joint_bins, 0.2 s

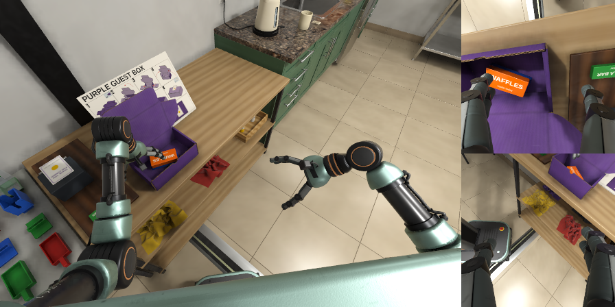R joints -10 44 123 81 -77 17, 405 -182 983, 14 67 -73, 98 1 20, 126, tips 0 -74 145, 12 73 147, -12 73 147. L joints 20 2 98 0 -108 -58, 552 277 919, 15 3 -99, -54 84 -6, 126, tips 0 76 145, 12 -75 146, -12 -75 146. Torso joints 780. Base. Head -7 54. Camera 144 19 1533, 57 -9 -82, -12 -99 2

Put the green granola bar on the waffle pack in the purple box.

128 128 127 128 128 128 255 128 128 128 128 128 128 128 128 128 111 163 147 170 128 151 255 128 128 128 128 128 128 128 128 128 128 128 128 128 128 128
